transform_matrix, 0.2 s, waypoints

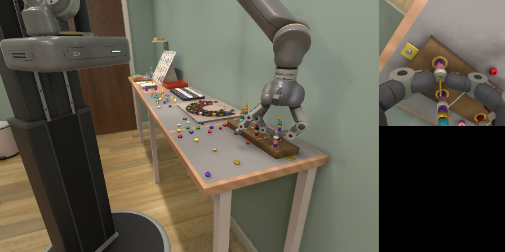R 603 286 861, -3 1 -100, -100 6 3, 10, tips 0 -19 158, 30 110 168, 0 14 160, -30 111 168. Base. Camera 693 -368 1138, -49 79 -36, 86 51 -3
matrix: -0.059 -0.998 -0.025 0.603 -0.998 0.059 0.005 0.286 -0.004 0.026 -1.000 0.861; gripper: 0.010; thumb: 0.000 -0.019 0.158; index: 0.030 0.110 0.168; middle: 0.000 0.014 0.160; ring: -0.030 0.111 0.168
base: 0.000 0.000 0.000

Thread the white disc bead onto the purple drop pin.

matrix: -0.058 -0.998 -0.023 0.603 -0.998 0.058 0.007 0.286 -0.005 0.024 -1.000 0.855; gripper: 0.000; thumb: 0.000 -0.017 0.157; index: 0.030 0.111 0.168; middle: 0.000 0.011 0.159
base: 0.000 0.000 0.001
